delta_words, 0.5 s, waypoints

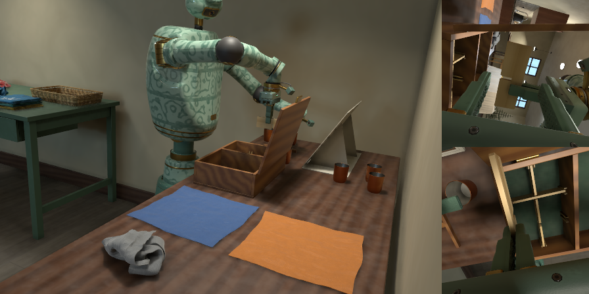R 216 312 1520, 0 100 0, -44 0 -90, 4. L 296 322 1575, -42 1 -91, 1 -100 -1, 64. Base. Camera 516, 2 28 96, 100 -7 0

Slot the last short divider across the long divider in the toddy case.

R left 33 down 8 near 28 ccw 7 close 4 L right 17 down 7 away 38 tipaway 15 ccw 10 tipleft 5 close 3
